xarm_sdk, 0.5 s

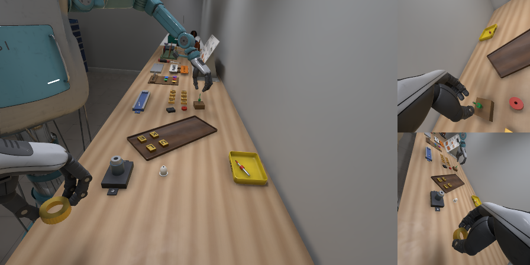R 513 -198 156, 0 0 -100, 29 96 0, 29, tips 16 24 124, 21 67 125, 4 70 125. L 401 558 103, 0 0 -100, -100 5 0, 25, tips 15 -27 124, 21 -66 126, 4 -67 125. Base. Camera 776 -279 423, -33 78 -53, 89 45 9
right.set_servo_cartesian([512.9, -197.6, 156.0, 179.8, -0.1, 163.1])
right.set_gripper_position(258)
right.move_thumb(15.7, 24.2, 124.0)
right.move_index(20.9, 66.5, 125.3)
right.move_middle(4.3, 70.1, 125.3)
left.set_servo_cartesian([400.6, 558.5, 102.6, -179.8, -0.1, -92.8])
left.set_gripper_position(221)
left.move_thumb(14.7, -26.8, 124.1)
left.move_index(21.1, -66.5, 125.6)
left.move_middle(3.8, -67.0, 125.4)
base.move(0.0, 0.0, 0.0)

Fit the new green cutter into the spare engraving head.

right.set_servo_cartesian([513.0, -197.2, 156.3, 179.8, 0.0, 163.1])
right.set_gripper_position(129)
right.move_thumb(16.2, 38.3, 120.9)
right.move_index(20.4, 60.9, 124.0)
right.move_middle(4.5, 62.5, 123.0)
left.set_servo_cartesian([402.3, 558.1, 62.1, -179.8, -0.2, -92.8])
left.set_gripper_position(218)
left.move_thumb(14.8, -27.3, 124.1)
left.move_index(21.1, -65.0, 125.6)
left.move_middle(3.8, -65.5, 125.4)
base.move(-0.1, -0.1, 0.0)
